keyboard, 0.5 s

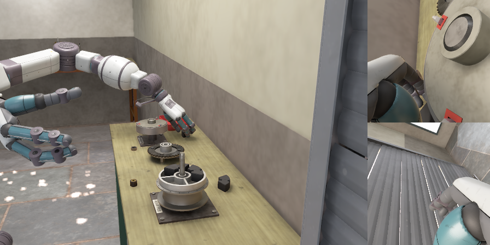R -211 183 630, 99 -11 7, 11 41 -91, 119, tips 21 -14 152, 30 130 154, 6 130 155. L -7 514 1540, 37 88 31, -65 1 76, 52, tips 21 -22 153, 30 -94 154, 6 -94 154. Base. Camera 541, 0 30 96, 100 1 0

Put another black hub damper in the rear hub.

L> f4 x8 thumb 0 -7 0 index 0 4 0 middle 0 5 0
